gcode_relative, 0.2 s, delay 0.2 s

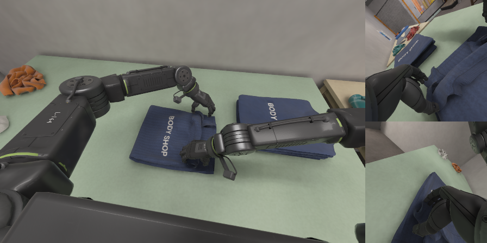R 311 -5 851, 0 -1 -100, 6 100 -1, 56, tips 13 5 105, 18 74 105, 3 74 105, -11 74 102, -23 75 92. L 534 -12 852, 0 -1 -100, 6 100 -1, 56, tips 13 -6 105, 18 -74 106, 4 -74 105, -10 -74 103, -23 -74 92. Base. Head 9 54. Camera 126 10 1349, 57 9 -81, 15 -99 0

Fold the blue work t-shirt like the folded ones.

T1 G91 G1 X5.2 Y9.3 Z-0.7 A-2.4 B-0.1 C0.0 S56.0
T2 G91 G1 X-5.6 Y7.5 Z-0.6 A-2.7 B-0.3 C0.1 S56.0
